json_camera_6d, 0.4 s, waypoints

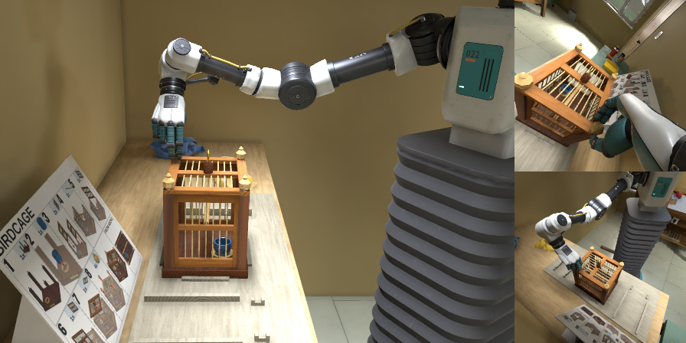R -200 -50 1206, -5 94 34, 6 35 -94, 29, tips 15 25 124, 24 69 125, 7 69 125, -10 40 66, -21 39 60. Base. Camera 621, 5 -94 -34
{"arm": {"position": [-0.200, -0.050, 1.206], "rotation": [0.997, 0.028, 0.075, 0.060, 0.347, -0.936], "gripper": 0.029, "thumb": [0.015, 0.025, 0.124], "index": [0.024, 0.069, 0.125], "middle": [0.007, 0.069, 0.125], "ring": [-0.010, 0.040, 0.066], "little": [-0.021, 0.039, 0.060]}, "base": [0.000, 0.000, 0.000]}

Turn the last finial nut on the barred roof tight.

{"arm": {"position": [-0.201, -0.050, 1.207], "rotation": [0.997, 0.028, 0.077, 0.063, 0.347, -0.936], "gripper": 0.027, "thumb": [0.015, 0.027, 0.124], "index": [0.024, 0.067, 0.125], "middle": [0.007, 0.067, 0.125], "ring": [-0.010, 0.041, 0.066], "little": [-0.021, 0.039, 0.059]}, "base": [0.000, 0.000, 0.000]}
